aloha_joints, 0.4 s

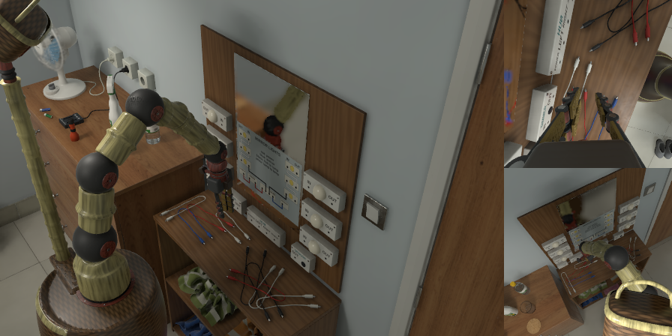R joints -13 14 34 95 -6 33 90, 570 107 138, 7 -5 -100, -95 -30 -5, 30. Torso joints 236. Base. Camera -299 -1181 1513, 49 63 -60, 79 -62 0
[-0.224, 0.247, 0.588, 1.666, -0.110, 0.579, 1.579, 0.22, 0.236, 0.000, 0.000, 0.000]

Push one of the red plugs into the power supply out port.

[-0.300, 0.397, 0.612, 1.542, -0.140, 0.512, 1.791, 0.22, 0.236, 0.000, 0.000, 0.000]
